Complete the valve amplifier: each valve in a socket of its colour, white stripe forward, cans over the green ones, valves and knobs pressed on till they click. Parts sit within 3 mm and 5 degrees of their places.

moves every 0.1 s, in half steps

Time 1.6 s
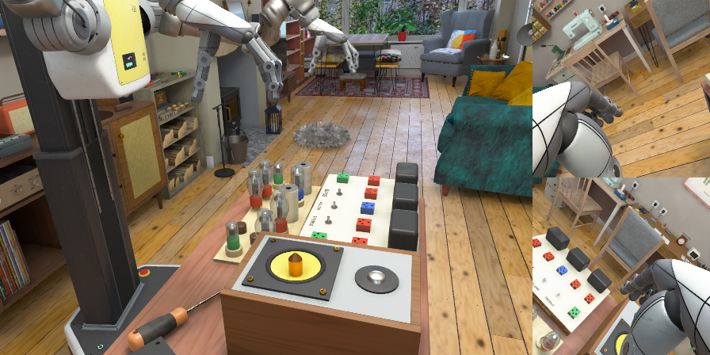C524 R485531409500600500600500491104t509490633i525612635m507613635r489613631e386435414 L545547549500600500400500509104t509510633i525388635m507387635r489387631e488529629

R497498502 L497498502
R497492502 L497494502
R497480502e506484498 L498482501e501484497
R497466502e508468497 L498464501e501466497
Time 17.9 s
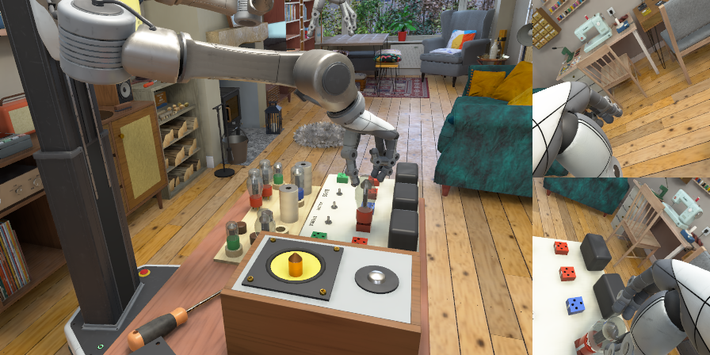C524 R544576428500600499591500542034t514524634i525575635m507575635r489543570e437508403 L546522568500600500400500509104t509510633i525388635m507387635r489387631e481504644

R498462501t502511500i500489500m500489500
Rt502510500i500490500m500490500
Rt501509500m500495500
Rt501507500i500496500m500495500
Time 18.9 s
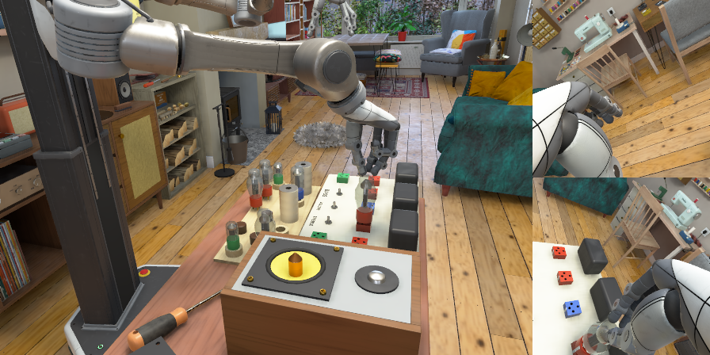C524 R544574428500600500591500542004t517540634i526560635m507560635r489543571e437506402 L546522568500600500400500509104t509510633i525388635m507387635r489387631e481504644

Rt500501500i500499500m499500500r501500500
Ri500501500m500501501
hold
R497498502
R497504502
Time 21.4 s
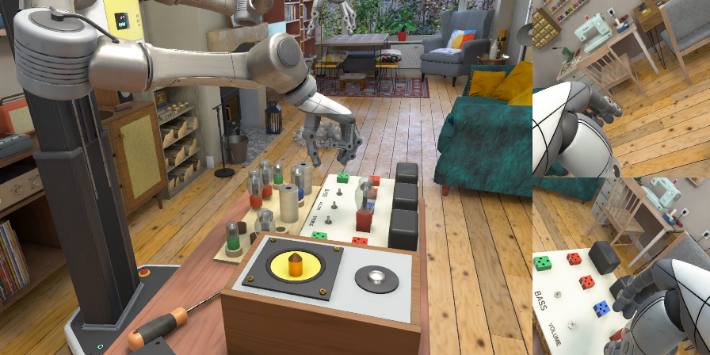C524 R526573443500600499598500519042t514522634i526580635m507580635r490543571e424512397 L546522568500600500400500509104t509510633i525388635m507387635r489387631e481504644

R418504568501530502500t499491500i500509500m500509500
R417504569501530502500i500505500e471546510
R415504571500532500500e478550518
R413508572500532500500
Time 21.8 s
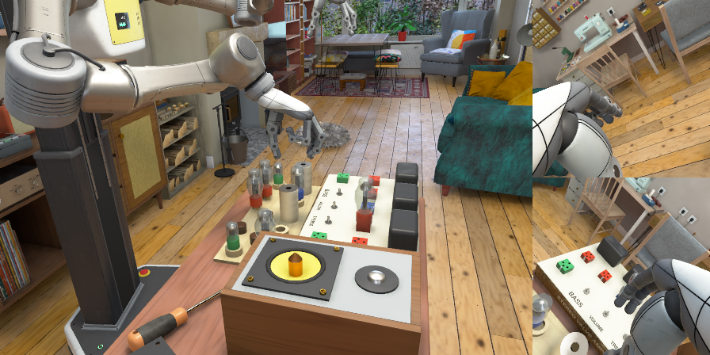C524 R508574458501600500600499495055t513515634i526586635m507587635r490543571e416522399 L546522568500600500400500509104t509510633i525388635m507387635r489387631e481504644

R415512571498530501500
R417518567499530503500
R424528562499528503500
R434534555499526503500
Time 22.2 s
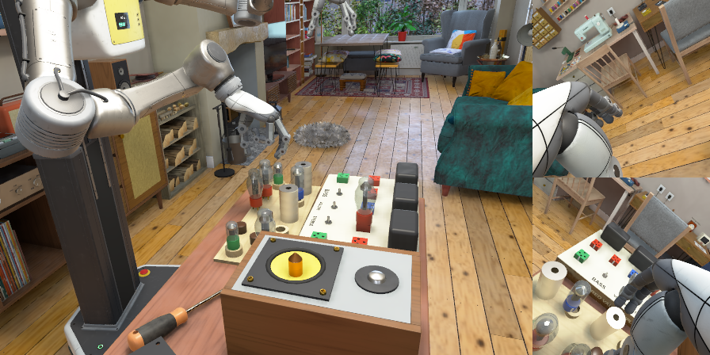C524 R492579471501600500596499474055t513515634i526586635m507587635r490543571e411537408 L546522568500600500400500509104t509510633i525388635m507387635r489387631e481504644

R456534538498520501500
R476530519498512501500e498528526
R488520508
hold
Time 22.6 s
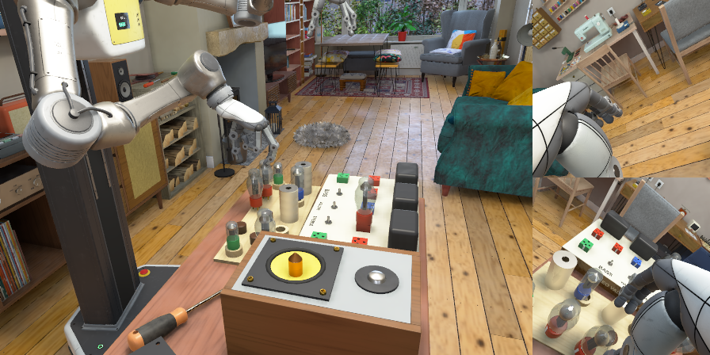C524 R487584475500600500594500466055t513515634i526586635m507587635r490543571e409544414 L546522568500600500400500509104t509510633i525388635m507387635r489387631e481504644

hold
hold
R497512499
R496528498
R496538501
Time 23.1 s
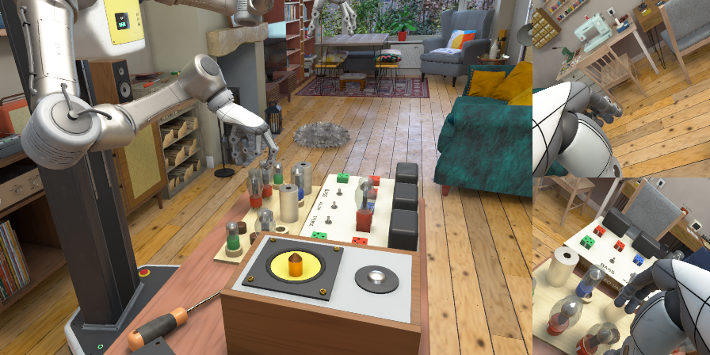C524 R487587475500600500594500466055t513515634i526586635m507587635r490543571e408545414 L546522568500600500400500509104t509510633i525388635m507387635r489387631e481504644

R498540501
R497542499500502500500
R497542499t501503500i500498500m500498500e495508506
R498534501t501507500i500495500m500495500
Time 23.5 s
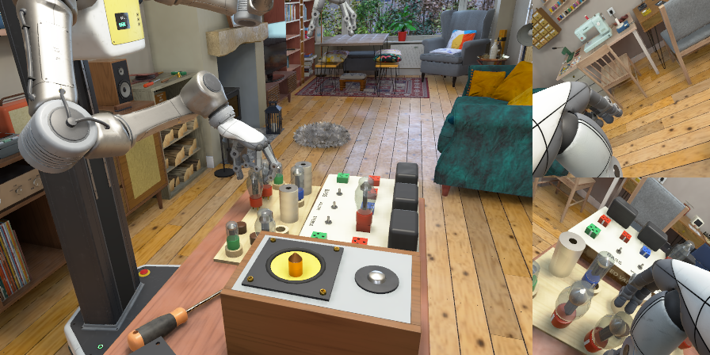C524 R487596475499600500594500465054t513516634i526586635m507587635r490543571e406547416 L546522568500600500400500509104t509510633i525388635m507387635r489387631e481504644

R497522499t501506500i500495500
R497510499t501505500i500495500m500495500
Rt501504500i500495500m500495500
R498498501t501504500i500495500m500495500
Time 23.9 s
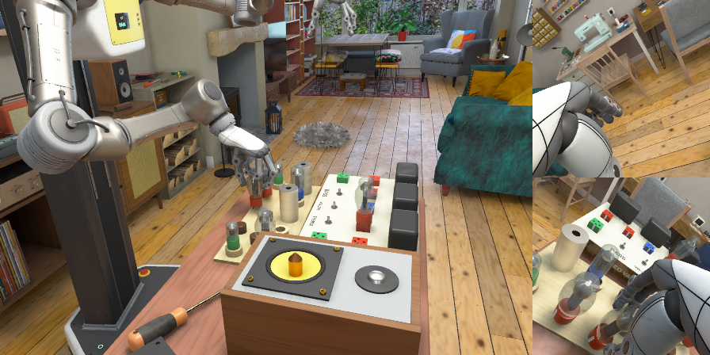C524 R487600475500600500594500465041t514523634i526579635m507580635r490543571e405548416 L546522568500600500400500509104t509510633i525388635m507387635r489387631e481504644

Rt501504500i500495500m500495500
Rt500499500i500499500m500495500
Rt500502500i500499500m500499500
Rt501512498i499495499m500497499r500500499
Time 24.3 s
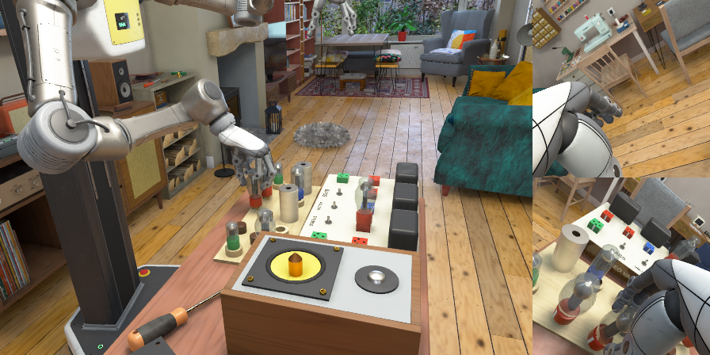C524 R487600475500600500594500465038t514522635i526577636m507576636r490543571e405548416 L546522568500600500400500509104t509510633i525388635m507387635r489387631e481504644

Rt502521495i499490498m500494497r500500497
Rt502518496i499491498
Rt501518496i499489498m500491498r500500497
R498494501t501518496m500491498r500500497
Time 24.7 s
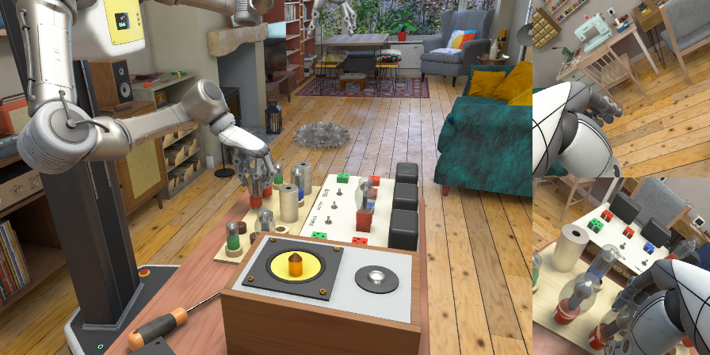C524 R487600475500600500594500465035t514525634i526576636m507576635r490543568e405548416 L546522568500600500400500509104t509510633i525388635m507387635r489387631e481504644

R498476501500498500500t501519495i498488497r500500497
R502454499500494500500t502520495m500491497r500500497
R513430498500484500500t502520495r500501497
R527414496500474500500t502521495m499490497r500501497e543446463
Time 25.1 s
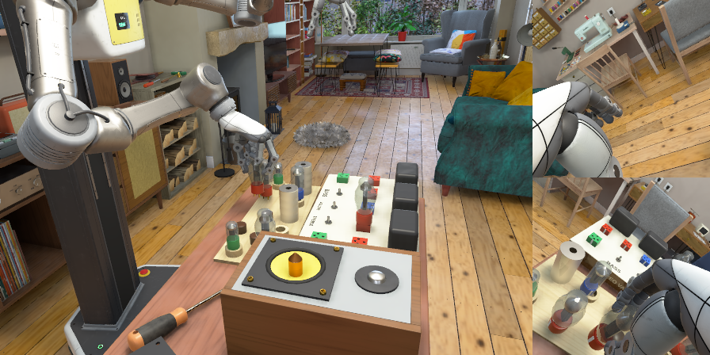C524 R489588475500600500596500473034t514525634i526576636m507576635r490544563e408545413 L546522568500600500400500509104t509510633i525388635m507387635r489387631e481504644

R546416493500470500500t502523493i499487497m499489496r500501497e555434460
R568426490500468500500t502525493i499486497e559432466
R584440488500468500500t502525493m500489496r499501499e562434477
R592452485500468500500t502525493r499502499
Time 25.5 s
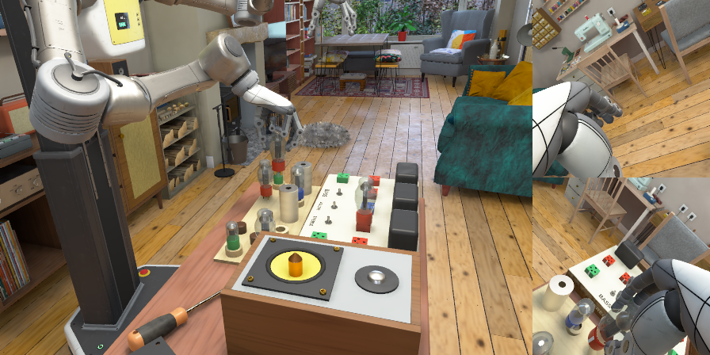C524 R505574472499600499600501497034t514525634i527576636m506575635r489545561e420530406 L546522568500600500400500509104t509510633i525388635m507387635r489387631e481504644

R596464485502468499500t502525493
R601470484502468499500t502525493
R601478484502468499500t502525493
R602484483502468499500t502525493
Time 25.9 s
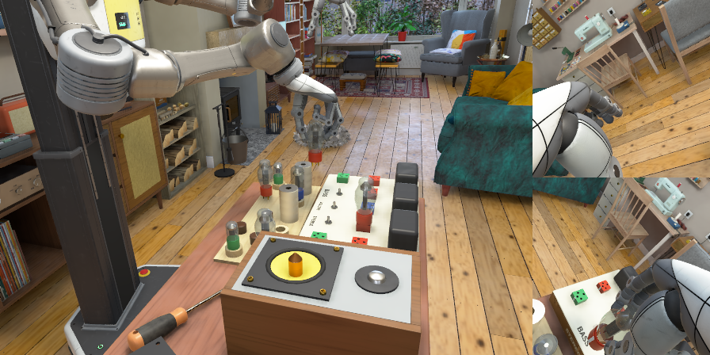C524 R527569468499600500598501522034t514525634i527576636m507575635r489547560e432519405 L546522568500600500400500509104t509510633i525388635m507387635r489387631e481504644

R602490483501468497500t502525493
R602494486501468497500t502525493
R597496486501470497500t502525493
R587498486501472497500t502525493
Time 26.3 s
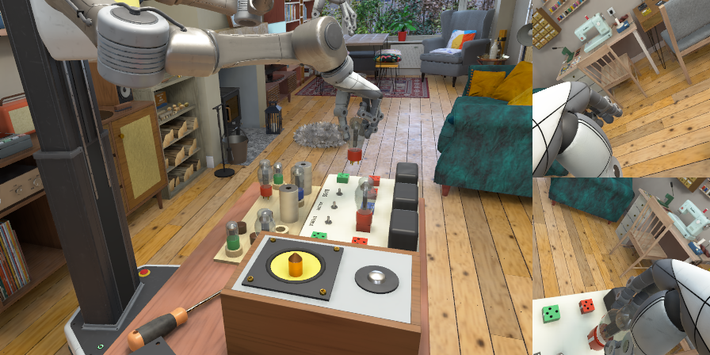C524 R549568465499600500590501544034t514525634i527576636m507575635r489547560e446511411 L546522568500600500400500509104t509510633i525388635m507387635r489387631e481504644

R564502490499480498500t502525493
R539506493499488498500t502525493
R517504496t502525493
Rt502525493
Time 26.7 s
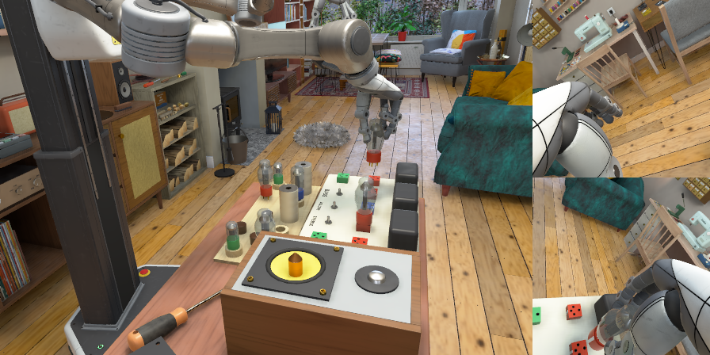C524 R556569463500600500586500551034t514525634i527576636m507575635r489547560e454509416 L546522568500600500400500509104t509510633i525388635m507387635r489387631e481504644

R497498502500500500500t502525493
Rt502525493
Rt502525493
Rt502525493i497486496
R497498499t502525493
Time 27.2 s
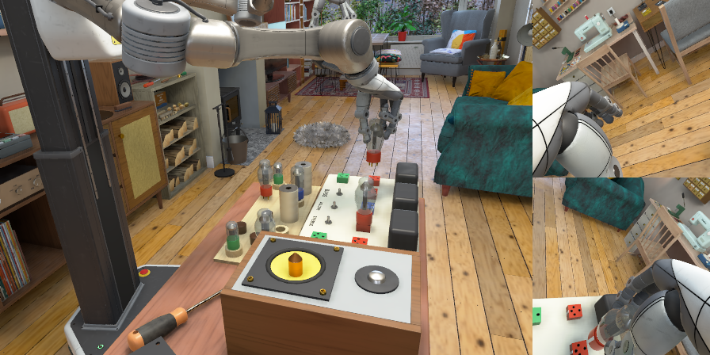C524 R556569463499600500586501551034t514525634i526576636m507575635r489547560e454509416 L546522568500600500400500509104t509510633i525388635m507387635r489387631e481504644

R497508499t502525493
R496524501500502500500t502525493
R497542502t502525493
R498556501499504498500t502525493e502526518
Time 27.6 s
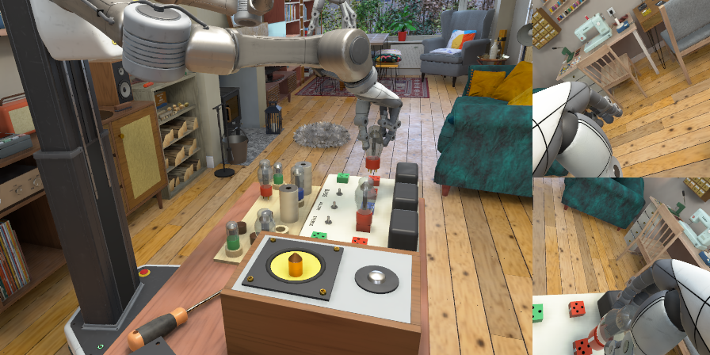C524 R556574463499600500586501551034t514525634i525576636m506575635r489547560e454512418 L546522568500600500400500509104t509510633i525388635m507387635r489387631e481504644

R497554502t502525493
R496540501t502525493
R497524499t502525493
R497518502t502525493
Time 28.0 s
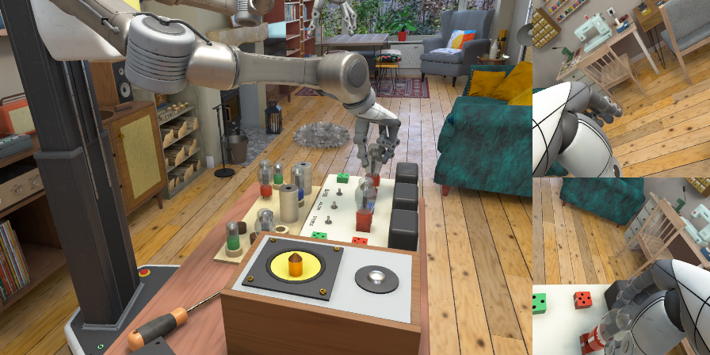C524 R556584463500600500587500549034t514525634i525576636m506575635r489547560e454516420 L546522568500600500400500509104t509510633i525388635m507387635r489387631e481504644

R497514502t502525493
R497514502t502525493
R497514499t502525493
R497510499t502525493
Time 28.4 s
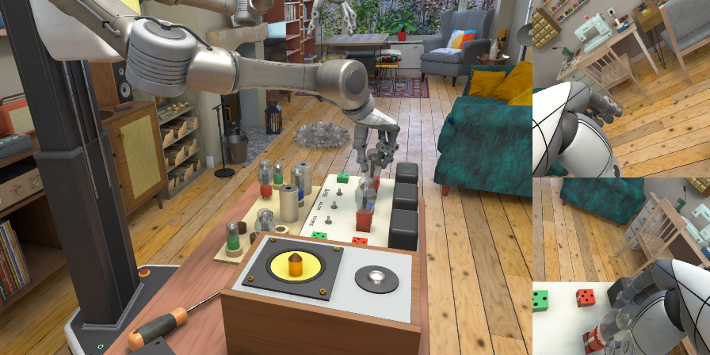C524 R556587463500600499587500549034t514525634i525576635m506575635r489547560e454517421 L546522568500600500400500509104t509510633i525388635m507387635r489387631e481504644

Rt501525493
Rt501525493
Rt501525493
Rt500513497i499493498m500495498
R496502501t500501500i500499500m500499500
R496500501t500499500i500501500m500501500
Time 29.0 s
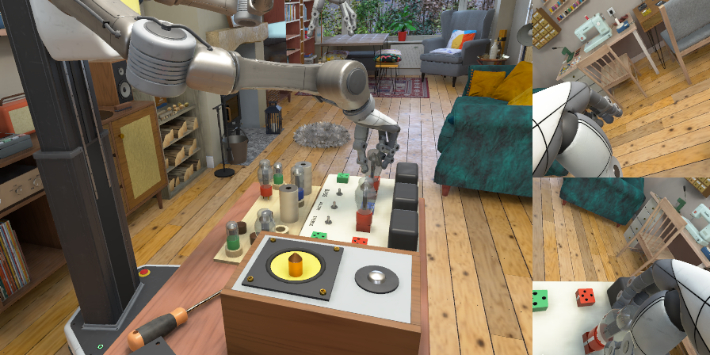C524 R556587463500600499587500549036t514524634i525576635m506576635r489547560e454517421 L546522568500600500400500509104t509510633i525388635m507387635r489387631e481504644

hold
Ri500501500m500501500
Rt500499500i500501500m500501500
R497484499t499496500i500505500m500505500
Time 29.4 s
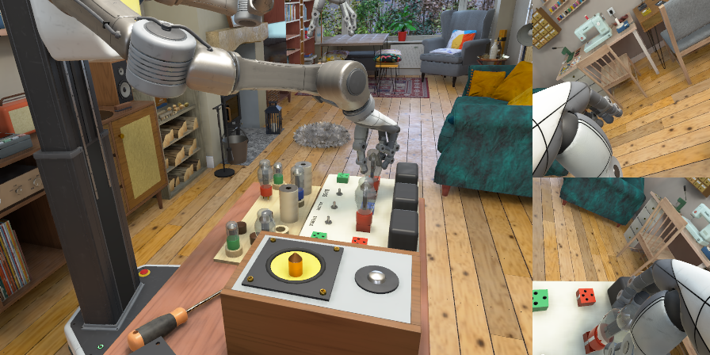C524 R556587463500600499587500549038t514523634i526578635m506577635r489547560e453517421 L546522568500600500400500509104t509510633i525388635m507387635r489387631e481504644

R497460499t499493500i500508500m500509500r500498505
R498440501t501505500i500495500m500496500r501497511
R498434501t502511500i500488500m500489500
R498448501t502514500i500488500
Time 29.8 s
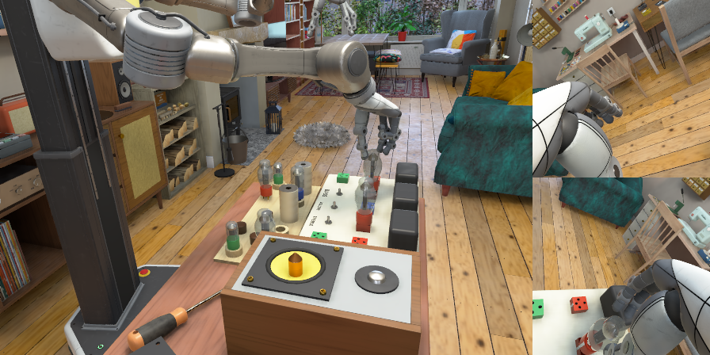C524 R556576463500600499587500549035t514525634i526576636m506576635r489543570e453513418 L546522568500600500400500509104t509510633i525388635m507387635r489387631e481504644

Rt502512500i500491500m500491500
Rt502511500i500491500m500491500
Rt501504500i500494500
Rt501504500i500494500m500495500
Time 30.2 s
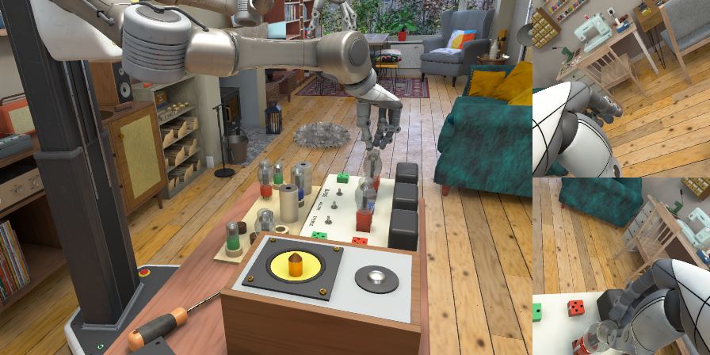C524 R556574463500600499587500549010t516538634i526564636m506564635r490544571e454511417 L546522568500600500400500509104t509510633i525388635m507387635r489387631e481504644

Rt500502499i500498499m500499499
Rt501510497i499494498m500496498r500500498
Rt500499500i500499500m501500500r499500500
Rt500505499i499497500m500498500r500500499
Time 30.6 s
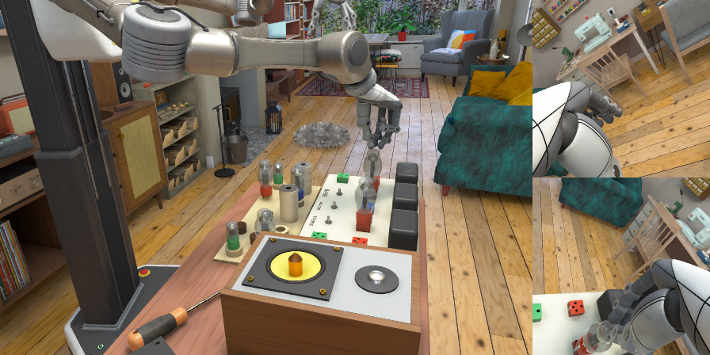C524 R556574463500600499587500549001t517544633i525559635m507561634r489544570e454511417 L546522568500600500400500509104t509510633i525388635m507387635r489387631e481504644

Rt500510496i499495498m500495498r500500497
Rt501515495i499492497m499493497
Rt499494502i501502501m500502501r500500502
Rt499496502i500501501m500503502r500500502
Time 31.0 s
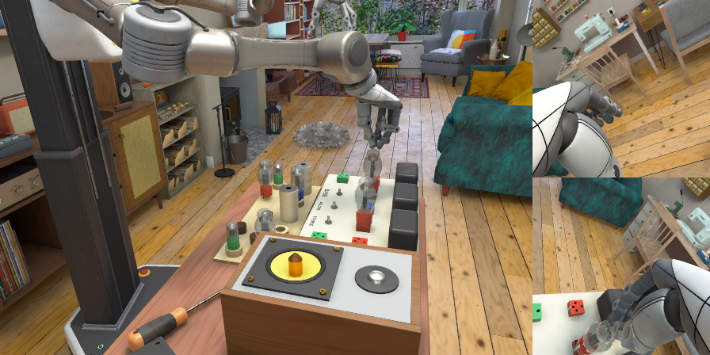C524 R556574463500600499587500549000t518547632i526558635m506557633r489544568e454511417 L546522568500600500400500509104t509510633i525388635m507387635r489387631e481504644

Rt499493502i500502500m501503502r500500503
R498500501i500502500
R498506501
R497512502
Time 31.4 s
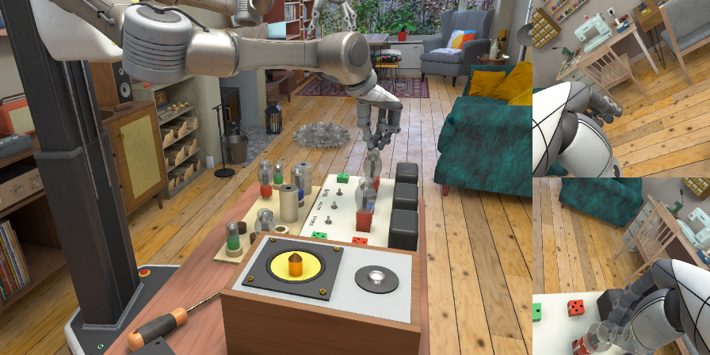C524 R557575463500600499587500549004t517541634i526561635m507561635r489544571e454512418 L546522568500600500400500509104t509510633i525388635m507387635r489387631e481504644

R496514501
R493518500
R493524500m500501501
R493530500
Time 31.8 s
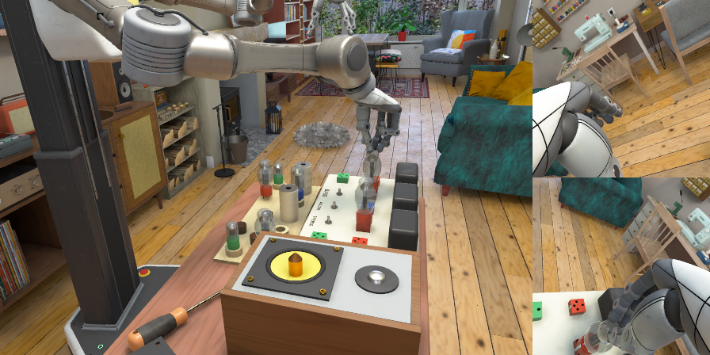C524 R556576463501600499587500549005t517539634i526561635m507560634r489544571e453513418 L546522568500600500400500509104t509510633i525388635m507387635r489387631e481504644

R496532501t500503499i500499500
R493534500t501508498i499497499m500499500r500500497
Rt501508498
Rt501508498r500500497
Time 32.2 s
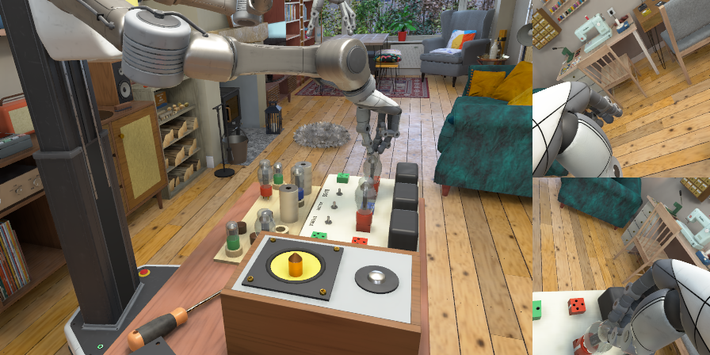C524 R557577463501600499587499549005t517539634i525561635m507560633r489544569e454514419 L545522568500600500400500509104t509510633i525388635m507387635r489387631e481504644

Rt501508498r500500497
Rt501508498
R493522500t501507498i500497499
R494502499t500503499i500500499m500502501r500500502
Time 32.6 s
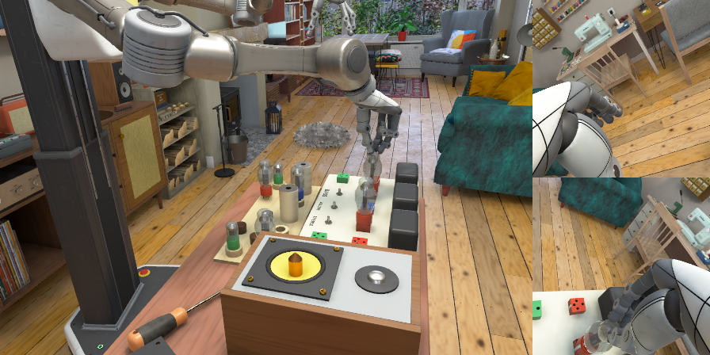C524 R557577463501600499587500549005t517539634i525561635m507560633r489544566e454513419 L546522568500600500400500509104t509510633i525388635m507387635r489387631e481504644

R486486505501502502500t499497500i500503500m500505502r500500504
R469478512503506501500t499492501i500508501m500509502r500500505
R444478521502510499500t498488501i500511501m500511501
R421486530500514500500t498488500i500512500m500511500e461512471
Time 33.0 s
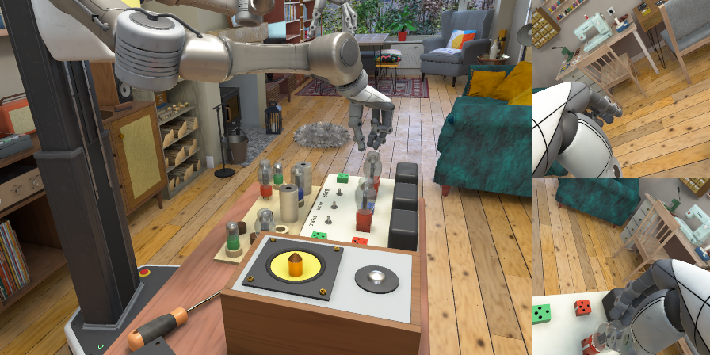C524 R551574465500600500589500546020t516533635i525569636m507569636r489543571e449514414 L546522568499600500400499509104t509510633i525388635m507387635r489387631e481504644

R408494536500516500500t498489500i500511500m500511500
R407500537500516500500t498489500i500511500m500511500
R405504539501516502500t498489500i500510500m500510500
R405504539499518503500i500507500m500507500
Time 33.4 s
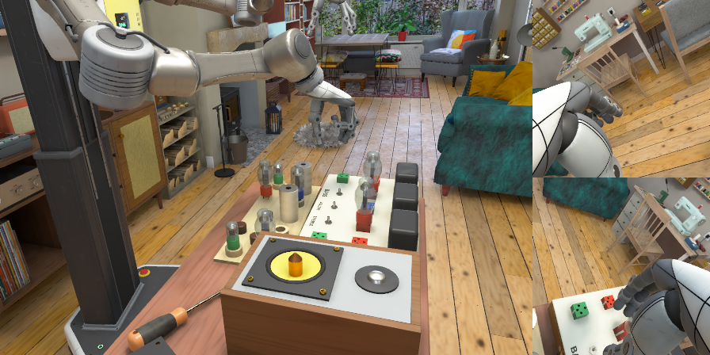C524 R534573472501600500593499536045t514520635i525581636m507582635r489544572e438520409 L546522568500600500400500509104t509510633i525388635m507387635r489387631e481504644

R405506539499518503500
R405508539500516500500
R405510539500516500500
R405516539499518503500
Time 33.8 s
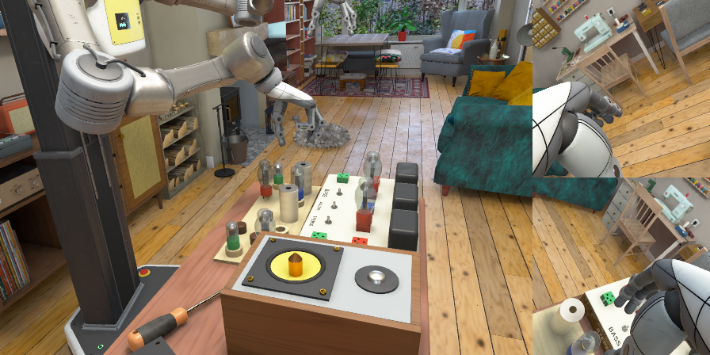C524 R511575482501600500598499522055t513515634i525586636m507587635r489544572e428529409 L546522568500600500400500509104t509510633i525388635m507387635r489387631e481504644

R413524536499516503500e468546517
R423532533498514501500e468544520
R442536525498512501500e473540521
R466532514501508502500
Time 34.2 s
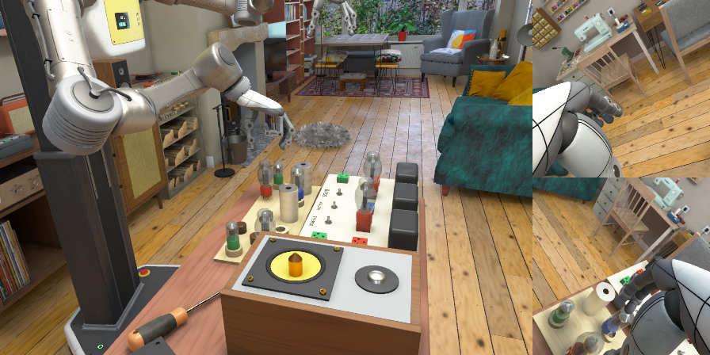C524 R495581489501600500599499511056t513515634i525586636m507587635r489544572e420538412 L546522568500600500400500509104t509510633i525388635m507387635r489387631e481504644

R485522506501504502500
R494510502
hold
hold
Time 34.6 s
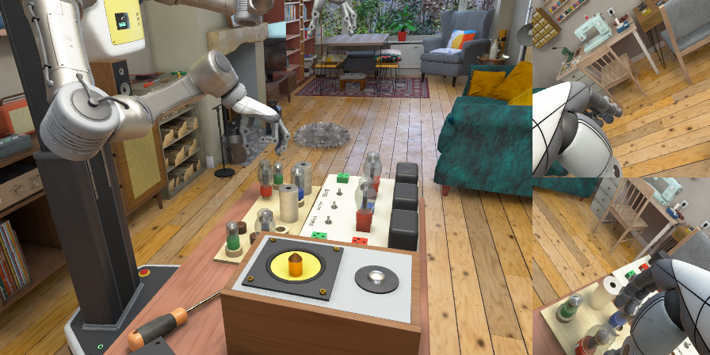C524 R493584489500600500600500509056t513515634i525586636m507587635r489544572e418541414 L546522568500600500400500509104t509510633i525388635m507387635r489387631e481504644

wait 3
R498500501
hold
R497500499
hold
hold
R497518499
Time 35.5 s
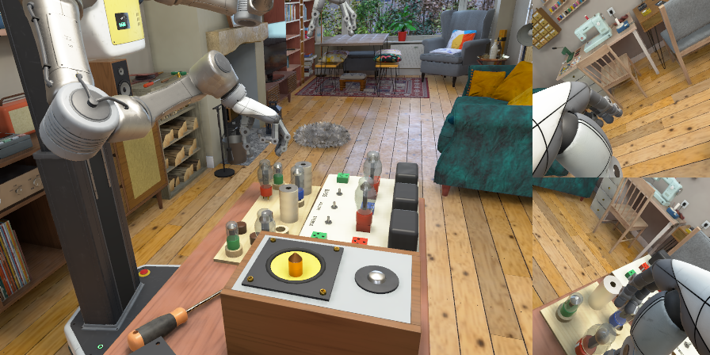C524 R493585489500600500600500509056t513515634i525586636m507587635r489544572e418541413 L546522568500600500400500509104t509510633i525388635m507387635r489387631e481504644

R497538499
R498550501
R498552501499502498500t501505500i500498500m500498500
R498546501t501508500i500495500m500495500
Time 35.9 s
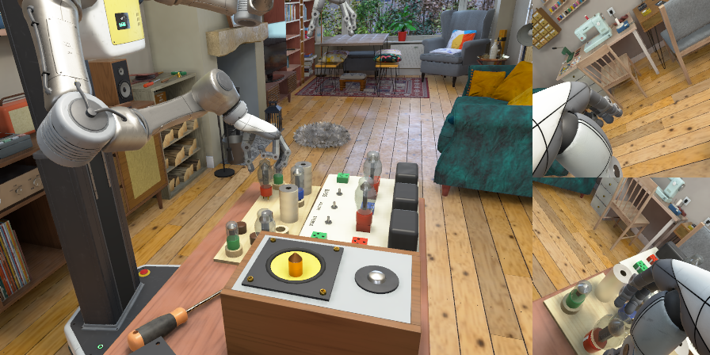C524 R493596489500600500600500508052t513518634i525585636m507586635r489544572e414545416 L546522568500600500400500509104t509510633i525388635m507387635r489387631e481504644

R497534499i500495500m500495500
R497518499t501505500i500494500m500495500
Rt501504500i500494500m500495500
Rt501504500i500494500m500495500
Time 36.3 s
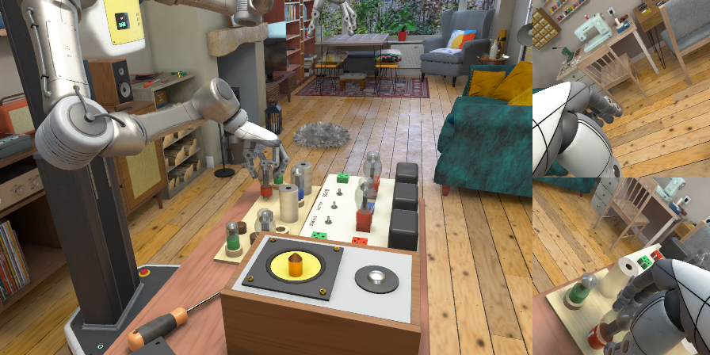C524 R493600489500600500600500508038t514524635i526578636m507579635r489544572e413547417 L546522568500600500400500509104t509510633i525388635m507387635r489387631e481504644

Rt500501500i500497500m500495500
Rt500500499i500499500m500495500
Rt501506499i500496499m500498499
Rt502516497i499492498m500495498r500500497
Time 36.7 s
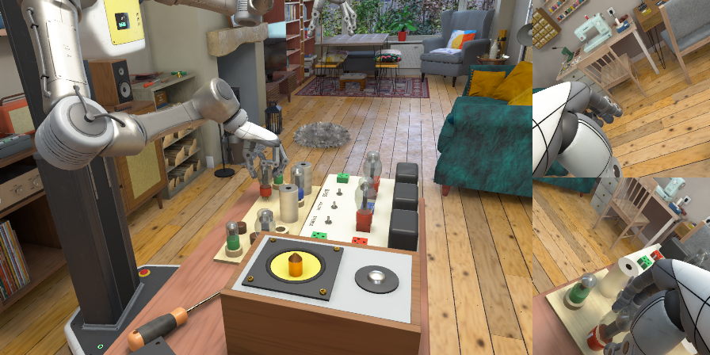C524 R493600489500600500600500508036t514524634i526576636m507576635r489544571e413547417 L546522568500600500400500509104t509510633i525388635m507387635r489387631e481504644

Rt502521495i499490497m500493497
Rt502519496i499490498r500500497
R498498501t502519496r500500497
R498494501t502519496i498489498m499492498r500500497
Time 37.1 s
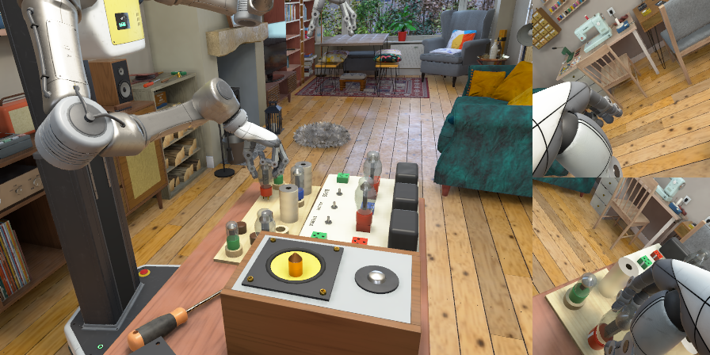C524 R493600489500600500600500508034t514525634i526576636m507576635r489544567e413547417 L546522568500600500400500509104t509510633i525388635m507387635r489387631e481504644

R498476501500498500500t502520495m499492497r500500497e516484491
R500450500500494500500t502520495r500501497
R507422500500484500500t502521495i499488497m500491497r500501497
R518404498500476500500t502521494r500501497
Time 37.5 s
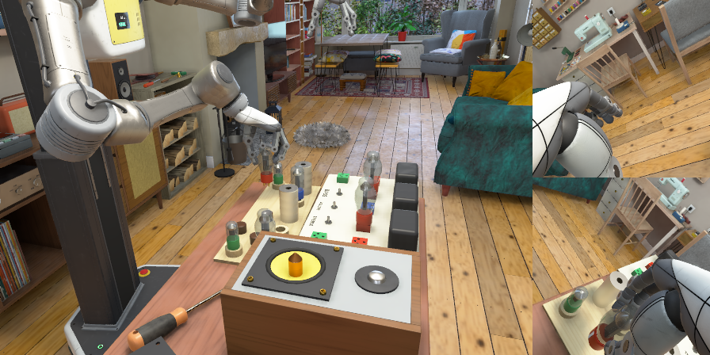C524 R495587489500600500599500516034t514525634i526576636m506575635r489545563e416541413 L546522568500600500400500509104t509510633i525388635m507387635r489387631e481504644

R537400497500472500500t502524494i499487497m500490497r500501497
R557406495501470502500t502525493i498486497
R576424491501470502500t502525493r500501499
R591440491500470500500t502525493e571422490
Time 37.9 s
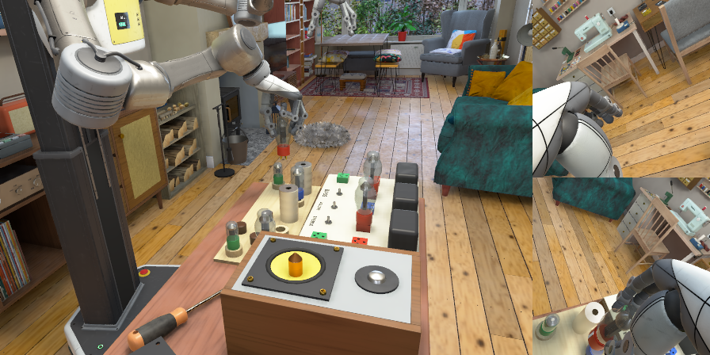C524 R508570487500600500593500538034t514526634i526576636m507576635r489546560e429525407 L546522568500600500400500509104t509510633i525388635m507387635r489387631e481504644

R601460491500470500500t502525493e573430503
R606476488500470500500t502525493
R609486488502470499500t502525493
R609492488502470499500t502525493
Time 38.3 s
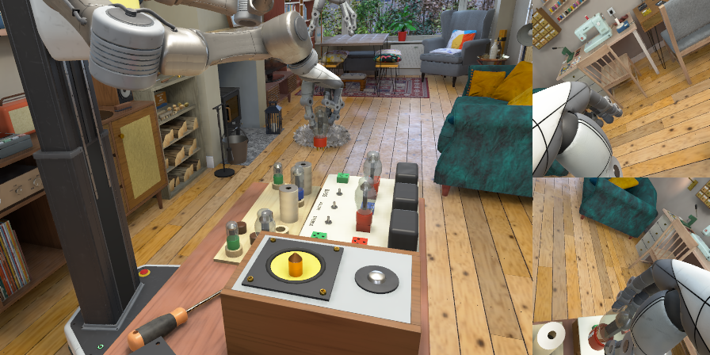C524 R532565485499600500582501558034t514526634i526576636m507576635r489546560e444512409 L546522568500600500400500509104t509510633i525388635m507387635r489387631e481504644

R609498488501470497500t502525493
R609500488501470497500t502525493
R603502487499472498500t502525493
R594506489499476498500t501525493
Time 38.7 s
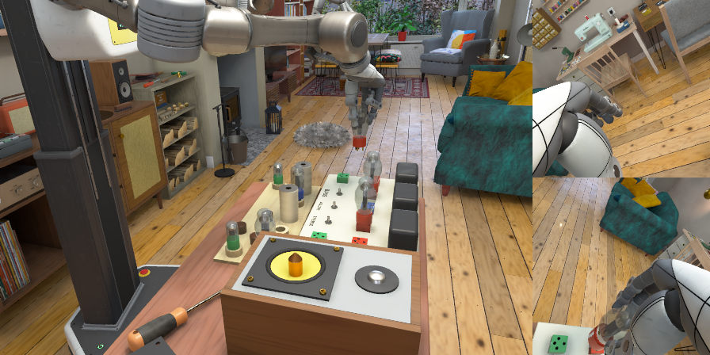C524 R555566481499600500567501574034t514526634i526576636m507576635r489546560e460504420 L546522568500600500400500509104t509510633i525388635m507387635r489387631e481504644

R567512495501482497500t501525493
R535516498501488497500t501525493
R513510498499494498500t501525493
Rt501525493
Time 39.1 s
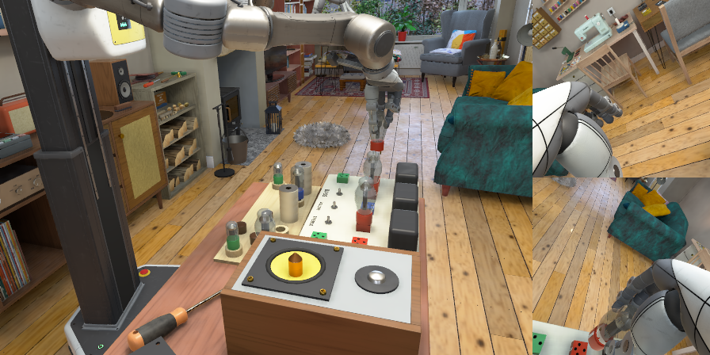C524 R563569481500600500561500579034t514526634i526576636m507575635r489546560e467505430 L546522568500600500400500509104t509510633i525388635m507387635r489387631e481504644

Rt501525493
Rt501525493
R497502499t501525493
R497518499t501525493
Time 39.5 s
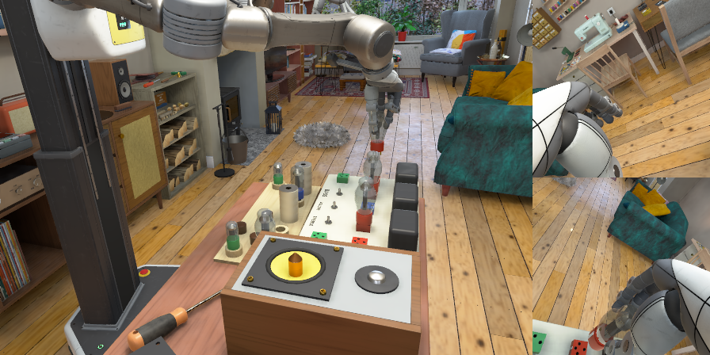C524 R563569481500600500561500579034t514526634i526576636m507575635r489546560e467505431 L546522568500600500400500509104t509510633i525388635m507387635r489387631e481504644

R496534501500502500500t501525493
R494550502t501525493
R496556501499502498500t501525493
R496548501t501525493
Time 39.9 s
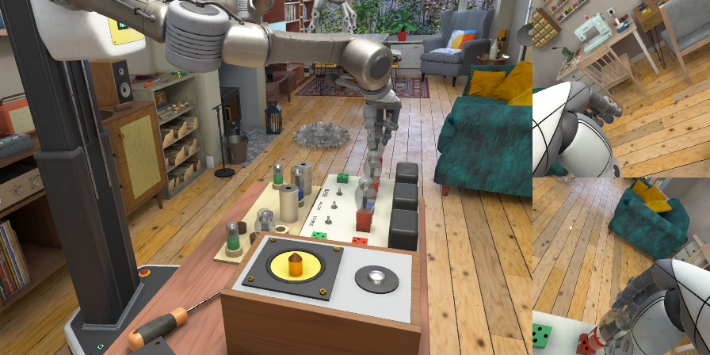C524 R562581481500600500562501579034t514526634i526576636m507575635r489546560e467510433 L546522568500600500400500509104t509510633i525388635m507387635r489387631e481504644

R496532501t501525493
R496520501t501525493
R496516501t501525493
R497514499t501525493
